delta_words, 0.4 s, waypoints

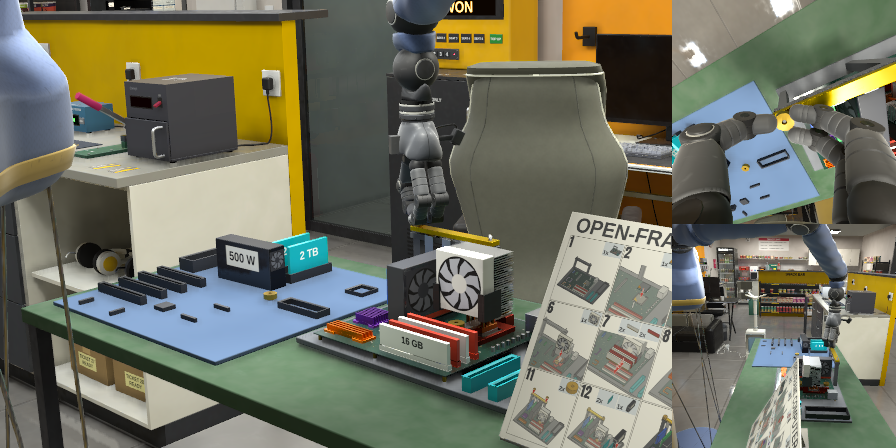R 127 426 1751, 0 100 0, 26 0 -96, 13, tips 0 -20 158, 15 15 160, -15 16 160. Base. Camera 577, -1 24 97, 100 4 0

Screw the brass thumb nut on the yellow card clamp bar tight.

R left 1 down 2 cw 46 close 13t500514491i500488493m500488493 B500500500
